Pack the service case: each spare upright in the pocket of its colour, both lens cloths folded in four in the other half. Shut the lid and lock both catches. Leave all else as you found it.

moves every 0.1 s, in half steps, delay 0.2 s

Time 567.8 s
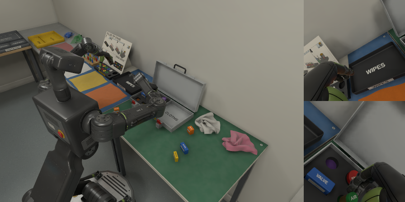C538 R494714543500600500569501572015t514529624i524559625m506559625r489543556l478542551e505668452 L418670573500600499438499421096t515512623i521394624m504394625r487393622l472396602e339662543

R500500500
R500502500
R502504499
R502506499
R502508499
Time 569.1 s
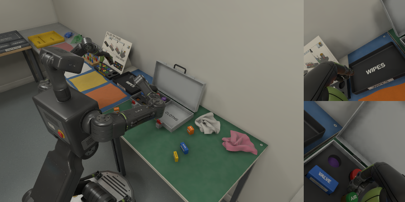C538 R494719543500600500569501572015t514529624i524559625m506559625r489543556l478542551e504670452 L418670573500600499438499421096t515512623i521394624m504394625r487393622l472396602e339662543

hold
hold
hold
Rt500505499i499499499m500496498
Rt501500500i500499500m500499500
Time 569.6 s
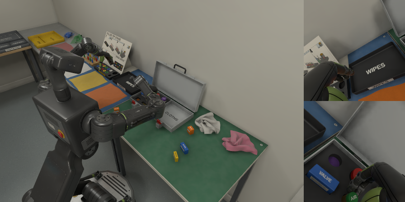C538 R494720543500600500569501572015t514529624i524559625m506559625r489543556l478542551e504670452 L418670573500600499438499421096t515512623i521394624m504394625r487393622l472396602e339662543

Rt500498500i500502500m500502500
Rt500496500i500504500m500504500
Rt500492500i500511500m500511500r500499502l500500501
Rt500495500m500510500r501497503l501497503
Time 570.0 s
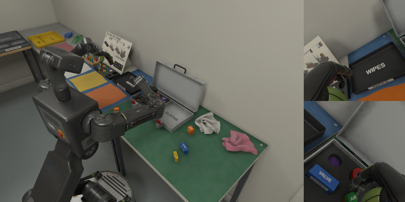C538 R494720543500600500569501572019t515527625i524561625m506560625r489543556l478542551e504670452 L418670573500600499438499421096t515512623i521394624m504394625r487393622l472396602e339662543

Rt500499500i500506500m500506500r500499505l501498505
Ri500501500r500499503l501499503
Rr500500502l501500502
Rr500500502l501500502
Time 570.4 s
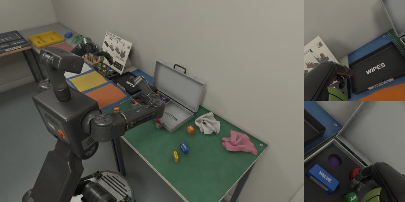C538 R494719543500600500569501572034t515522625i524571625m506570625r490541560l478539555e504670452 L418670573500600499438499421096t515512623i521394624m504394625r487393622l472396602e339662543

Rr500500502
Rr500500502l500500502
Rr500500502l500500502
R499486498t500496500i500505500m500504500r500500502
R499464498500502500500r500500502l500500502
R501438496500504500500i500503500
R502420491500506500500r500499501
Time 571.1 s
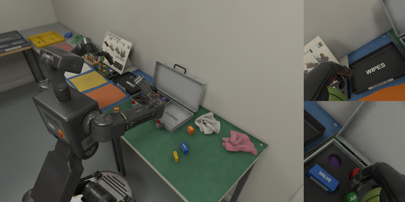C538 R494719543500600500569501572035t515522625i524571625m506571625r490541564l479539558e504670452 L418670573500600499438499421096t515512623i521394624m504394625r487393622l472396602e339662543

R511426472500508500500m500501500
R524450444500510500500
R535476418500510500500e546502440
R542490403500510500500
